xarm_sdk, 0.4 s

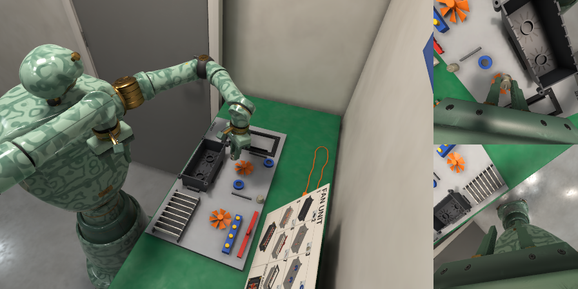R 312 30 293, 0 1 -100, -4 -100 -1, 40. L 456 406 124, -3 -8 -100, -91 41 -1, 21. Camera 887 -198 918, -46 53 -71, 76 65 -1
right.set_servo_cartesian([312.3, 29.9, 292.6, -179.5, -0.2, -2.5])
right.set_gripper_position(308)
left.set_servo_cartesian([456.1, 406.2, 123.9, -179.6, -5.1, -114.5])
left.set_gripper_position(166)

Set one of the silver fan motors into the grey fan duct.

right.set_servo_cartesian([312.3, 29.8, 292.6, -179.5, -0.2, -2.5])
left.set_servo_cartesian([364.5, 396.0, 123.2, -180.1, -9.3, -102.7])
left.set_gripper_position(0)
